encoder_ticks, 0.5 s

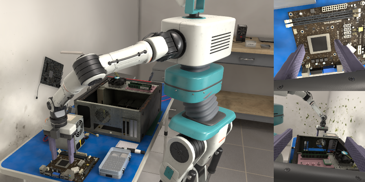R joints 88 53 -122 63 12 97 -120, 450 -224 353, -24 97 0, 97 24 0, 128. L joints 57 83 -97 88 -94 51 -58, 325 541 33, 0 0 -100, -90 -43 0, 72. Torso joints 393. Base. Camera -555 1032 739, 63 -68 -38, -73 -68 1
3050,2655,657,2760,2182,3155,678,128,2697,2995,946,3053,983,2624,1393,72,393,0,0,2048

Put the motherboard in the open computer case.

3050,2655,657,2760,2182,3155,678,128,2676,2971,938,3024,986,2594,1390,32,393,0,0,2048
